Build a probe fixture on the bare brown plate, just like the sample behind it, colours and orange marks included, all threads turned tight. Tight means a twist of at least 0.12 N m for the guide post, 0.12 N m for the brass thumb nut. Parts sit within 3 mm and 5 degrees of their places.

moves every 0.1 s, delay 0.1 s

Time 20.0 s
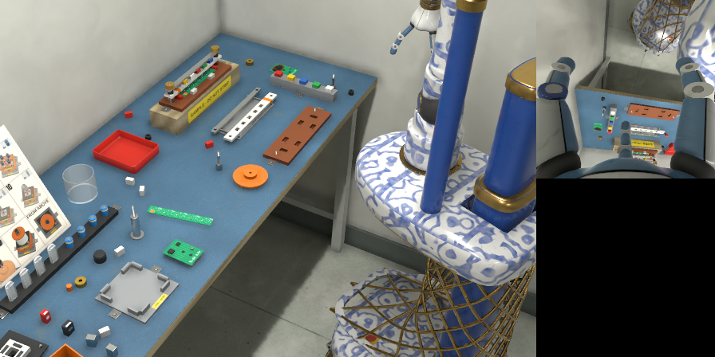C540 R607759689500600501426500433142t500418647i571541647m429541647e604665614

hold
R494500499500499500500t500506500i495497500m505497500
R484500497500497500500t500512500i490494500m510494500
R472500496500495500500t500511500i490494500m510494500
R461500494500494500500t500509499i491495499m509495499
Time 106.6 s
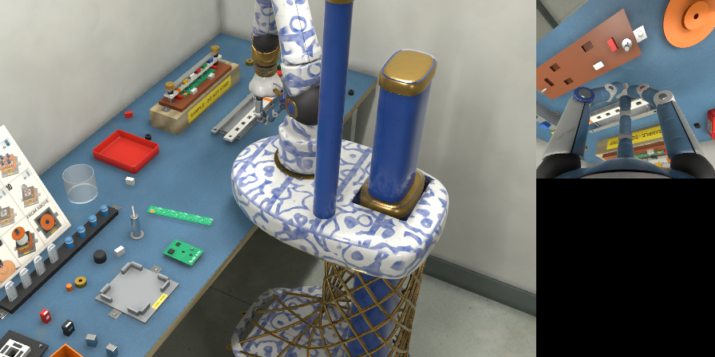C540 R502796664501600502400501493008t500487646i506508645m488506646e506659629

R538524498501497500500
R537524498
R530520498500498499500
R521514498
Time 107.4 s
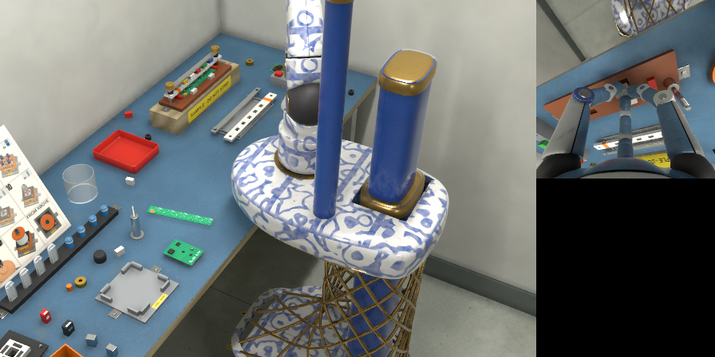C540 R520808663501600502401501489009t500487646i506508645m488506646e518666644

R500501499m509493495
R500503499501500500500
R500505500
R500507500
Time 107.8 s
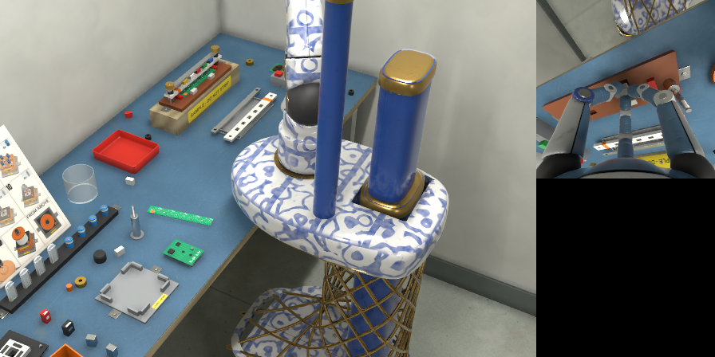C540 R520810663501600503401502489009t500487646i506508645m488506646e518667646

R501507500
R501506500
R500504500
R500503500
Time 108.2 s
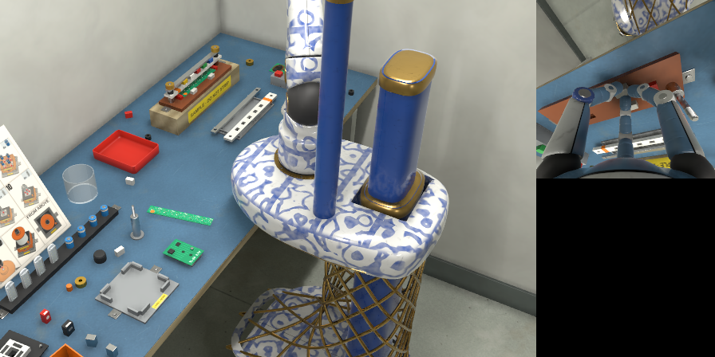C540 R520812663501600503401502489009t500487646i506508645m488507646e519669648

hold
hold
hold
Rt500504498i498498499m505496498
Rt500501500i499500500m501500500
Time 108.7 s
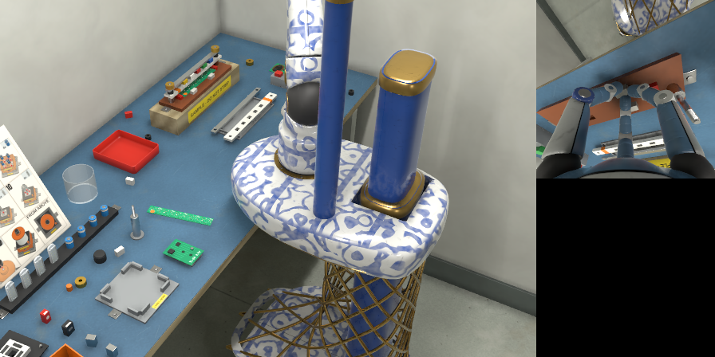C540 R520813663501600503401502489009t500487646i506508645m488507646e519669649

Rt500499500i501500500m499500500
Rt500498500i502501500m499501500
Rt500498499m498501499
Rt500497500i503501500m498501500
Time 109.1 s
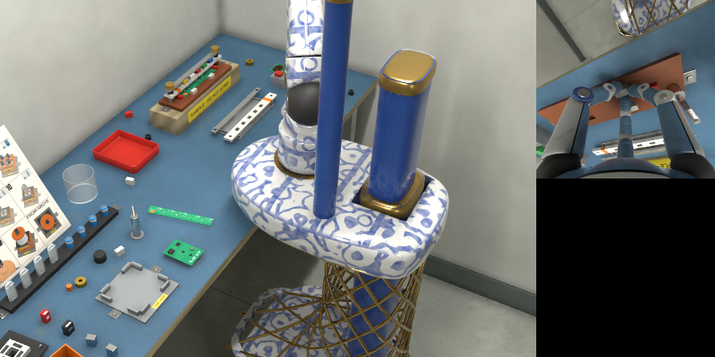C540 R520813663501600503401502489013t500485647i508509646m486508647e519669649

Rt500494500i508503501m495503500
Rt500495500i509502501
Rt500497500i508501501
hold
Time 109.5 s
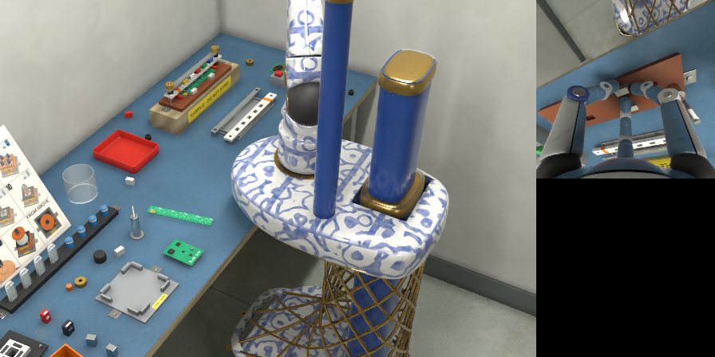C540 R520813663501600503401502489024t500479646i515511646m482510647e519669649

hold
hold
R499494500
R497487501t500499500i501500500
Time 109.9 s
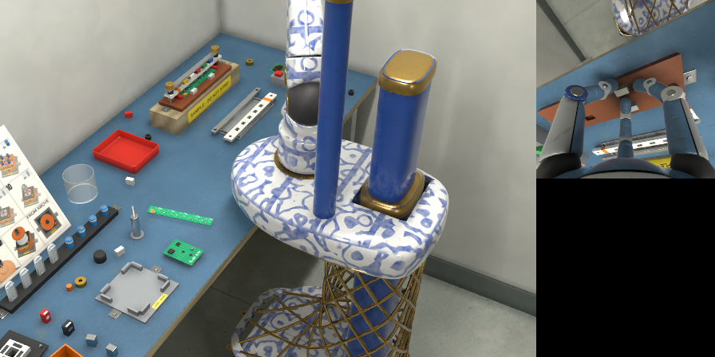C540 R520812663501600503401502489027t500479646i518511647m481511647e519669648

R491476502500499500500
R483469505500498500500
R471469506500498500500
R461474507499497500500
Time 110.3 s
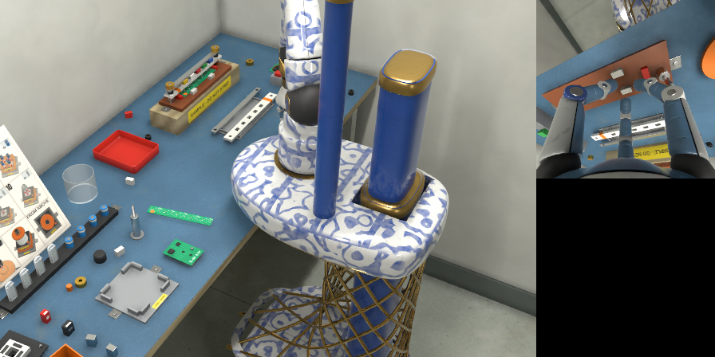C540 R513800664501600503401501487028t500478646i519511647m481511647e512661635

R453484505499497500500
R450493501499496500500
R449498496499496500500
R449499490500496500500
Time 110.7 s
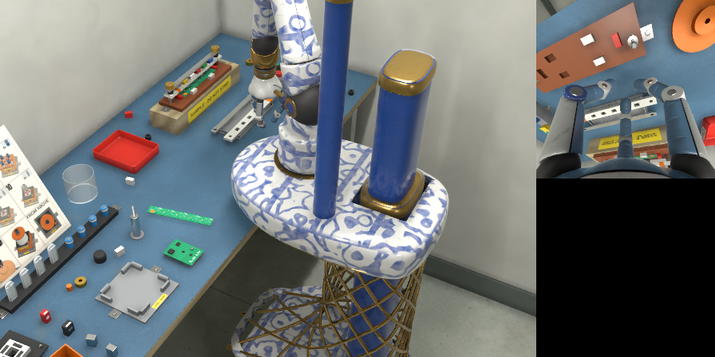C540 R492796664502600502402502482028t500478646i519511647m481511647e501660628

R450499485500497501500e474503487
R451499482500497501500e476503486
R451500482499496501500e478504488
R451500482499496501500
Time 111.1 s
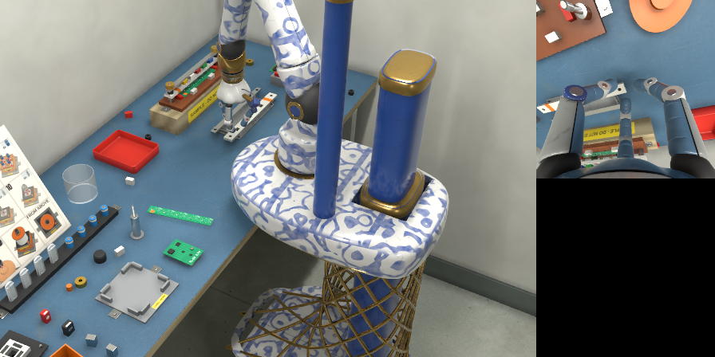C540 R471796657501600502403502477028t500478646i519511647m481511647e490662622

R451500483500496501500
R452500483500496501500
R452500482499496501500
R452500480499496501500
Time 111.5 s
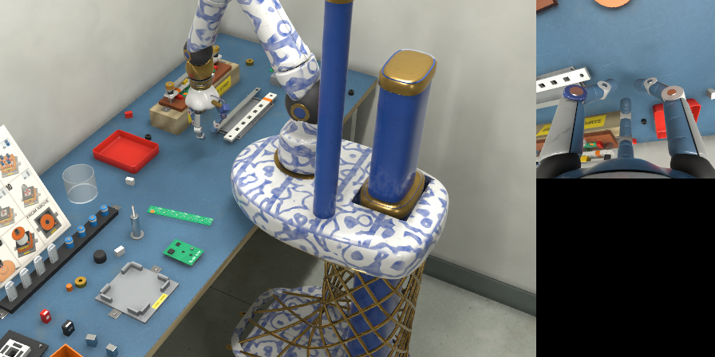C540 R450796649501600502404501471028t500478646i519511647m481511647e481665617

R453500478500496501500
R453500477500496501500
R453499475499495500500
R454500475499495500500
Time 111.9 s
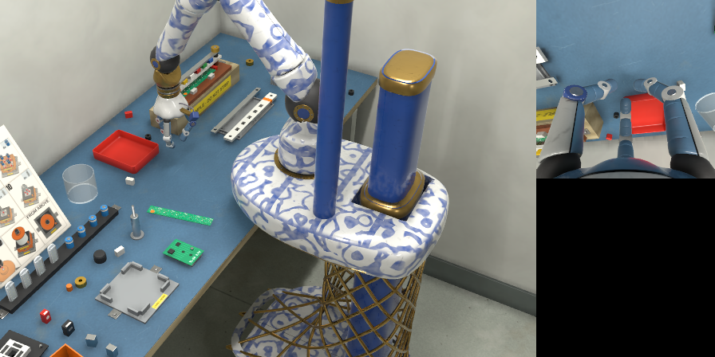C540 R430796639501600501406501466028t500478646i519511647m481511647e472669612

R455501474500495501500
R456502474500495501500
R460509475499495501500
R465517478499496501500
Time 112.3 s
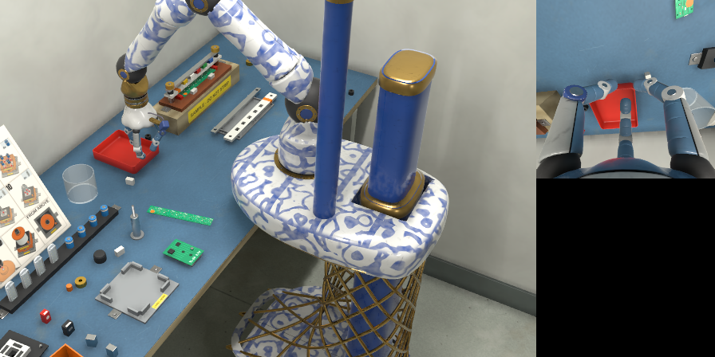C540 R412797627501600501409501459028t500478646i519511647m481511647e464676607

R476520486
R485518491500498501500
R494510496
hold
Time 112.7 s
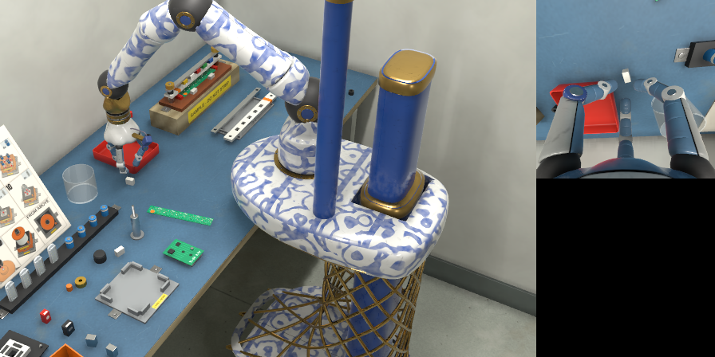C540 R405804623501600500410501456028t500478646i519511647m481511647e457682605

hold
R500500501
hold
R500503501
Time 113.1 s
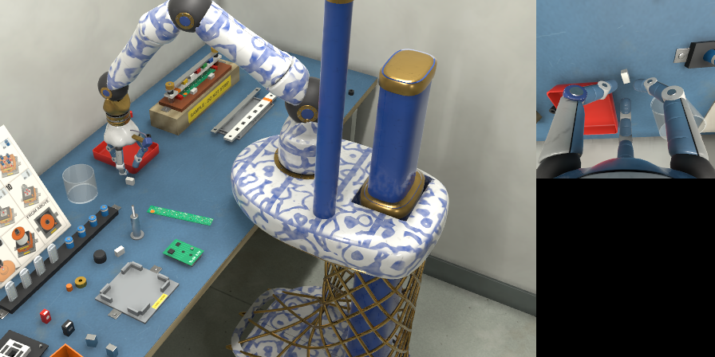C540 R404804623500600500410500456028t500478646i519511647m481511647e457682605

R500507501
R499512501e494508499
R499516501500499501500e493510500
R500517501
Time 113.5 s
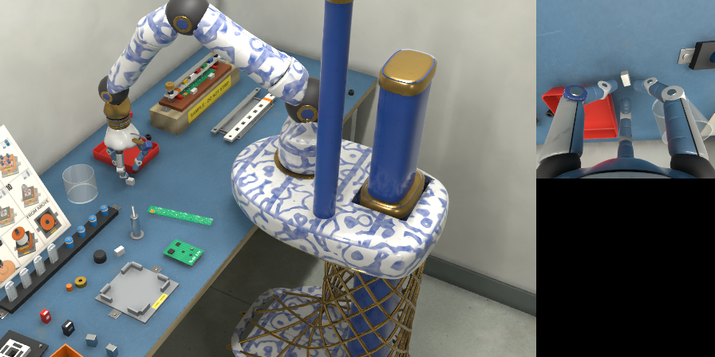C540 R404808623500600500410500456028t500478646i519511647m481511647e456684606

R500515501
R500511500
R500507500
hold
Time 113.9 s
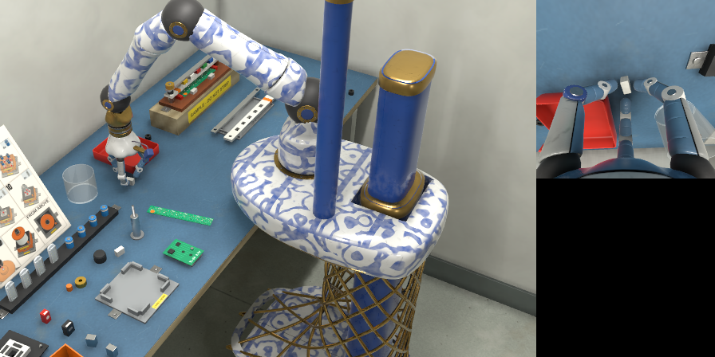C540 R404814623500600500411500455028t500478646i519511647m481511647e453688606

hold
Rt500502500i497498500m503498500
Rt500505500i495497500m505497500
hold
Rt500505500i495497499m505497499
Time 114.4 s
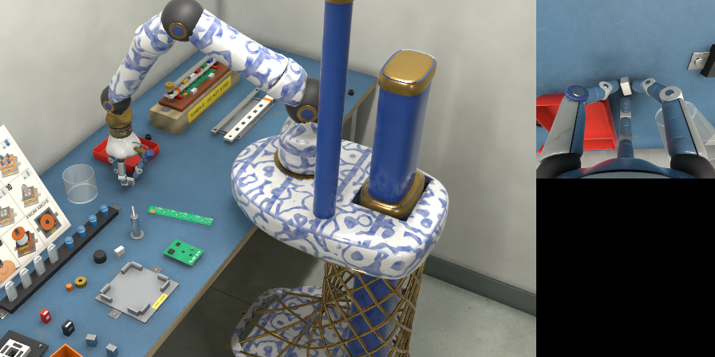C540 R404814623499600500411500455020t500482646i515509647m485509647e453689606

Rt500505500i495497499m505497499
Ri495497500m505497500
Rt500499500i501500500
Rt500502499i498498499m502499499
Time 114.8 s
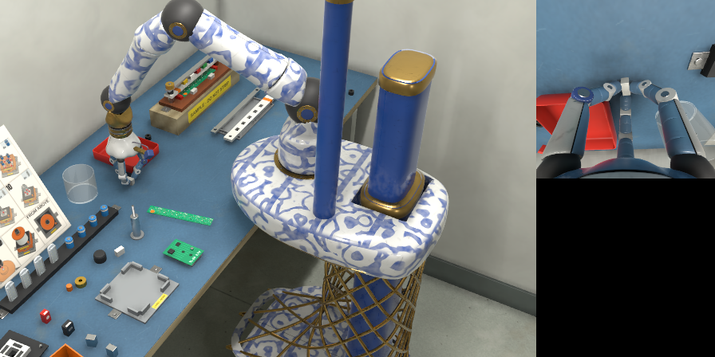C540 R404814623499600500411500455013t500485647i512508647m489506647e453688606

Rt500507497i492495495m507496495
Rt500511495i487492492m511494492
Rt500511495i486492492m512493492
Rm511494493
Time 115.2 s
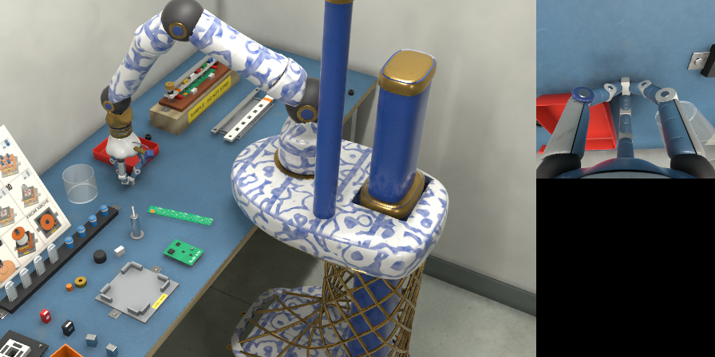C540 R404814623499600500411500455009t500487646i511507646m491505645e453689606

Rt500508496i489493494m508496495
Rt500506497i492494495m507498497
hold
R500499500
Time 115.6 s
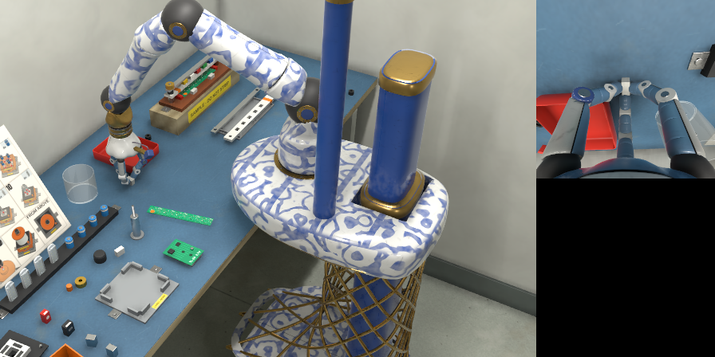C540 R404814623499600500411500455009t500487646i511507646m491505645e453689606

R500493500
R501484500
R506473503500502500500
R514466507500505499500
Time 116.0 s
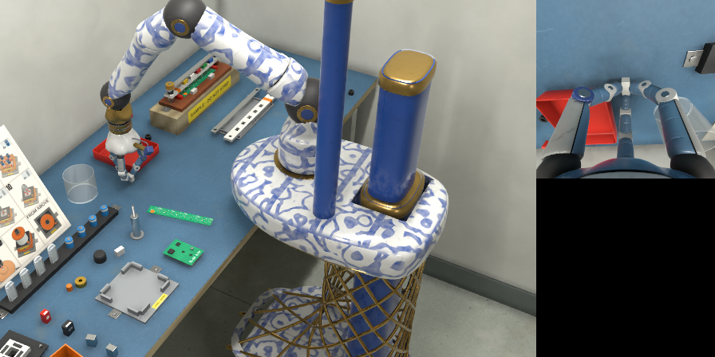C540 R405808624499600500410499456009t500487646i511507646m491505645e456684606

R527473514499510499500t500507497i491493495
R539484521499514500500t500508496i490492494m509497495
R546493525499516500500t500509496i488491493m510496495
R547497525500517499500t500509495i488491492m511496494
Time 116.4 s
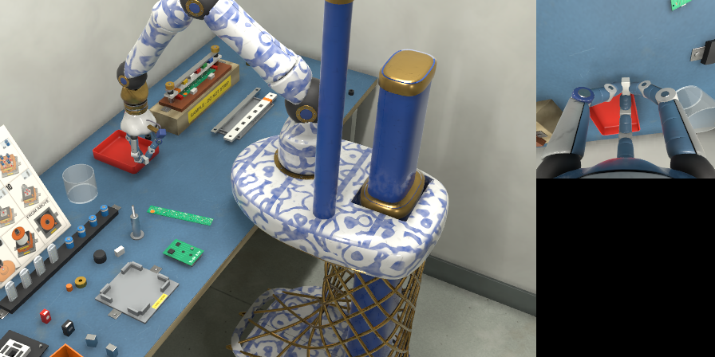C540 R419800632499600499404499473009t500487646i511507646m491505645e466674609

R547499526500517499500
R547500526500517499500
R547500526499517500500
R547500525499517500500
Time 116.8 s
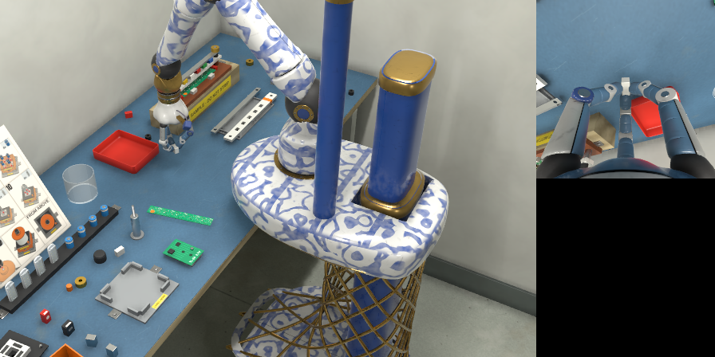C540 R439800643499600499400499498008t500487645i511507646m491505645e474669616

R546500526499517499500e515493513
R547500527500517499500
R546500527500517499500
R545500527499517499500
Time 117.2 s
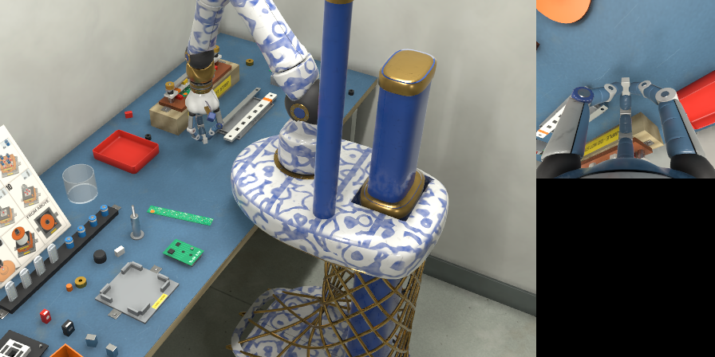C540 R459800655498600499403499524008t500487645i511507646m491505645e482666623

R545500528499517499500
R545500529500517499500
R545500528500517499500
R546500527500517500500i488490492m510497495
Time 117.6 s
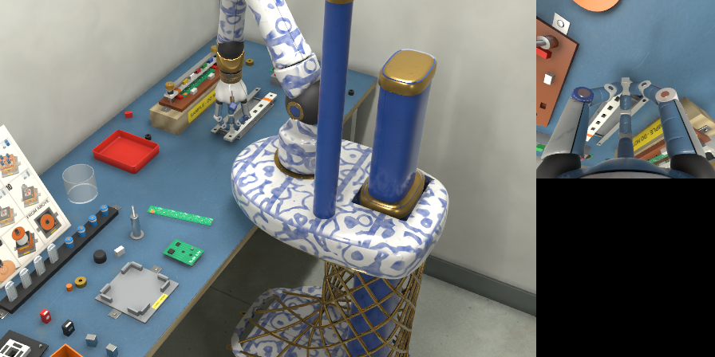C540 R478800667499600498412500547008t500487645i511507646m491505645e489666631

R547500525500517500500
R549500522500517499500
R549500522499517499500
R548500522499517499500
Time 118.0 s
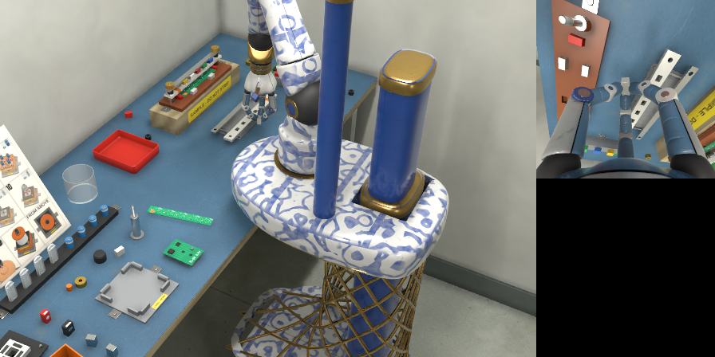C540 R498800678498600497426500567008t500487645i511507646m491505645e498667639

R548500524500517499500
R546502524500517499500
R543509522500515500500
R537516519500513500500
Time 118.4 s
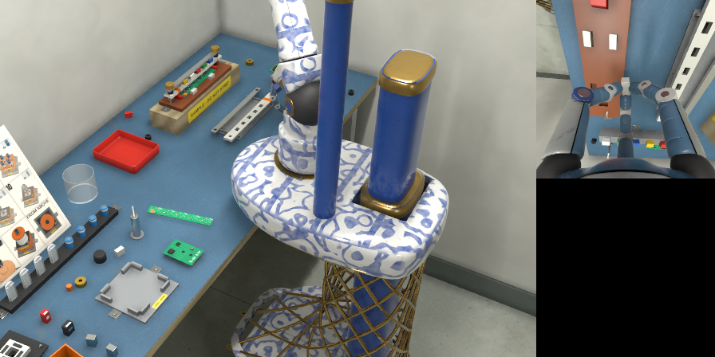C540 R516801687498600497443501582008t500487645i511507646m491505645e504669645

R524519513500509499500e507518522
R511518506500504499500e501515516
R504511502
R501504500
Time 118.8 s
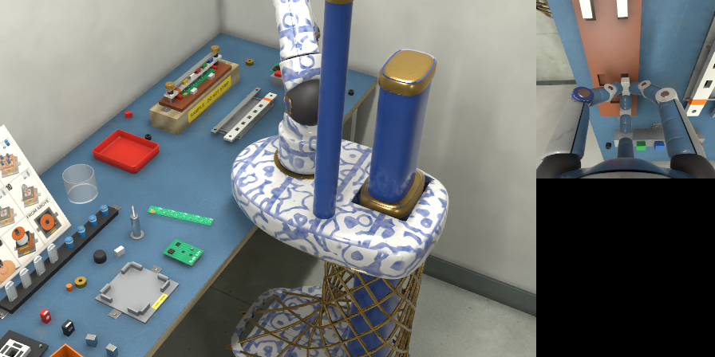C540 R525809692498600497452502588008t500487645i511507646m491505645e508677655

hold
R499500500
R500500500t500510495i487490492m510498496
R500501500501501500500
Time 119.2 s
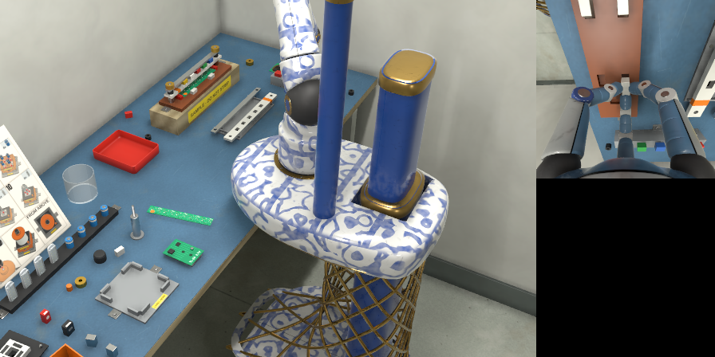C540 R525809692498600497451502587008t500487645i511507646m491505645e508677655

R500503499
R500505499
R500507500500501500500
R500506500
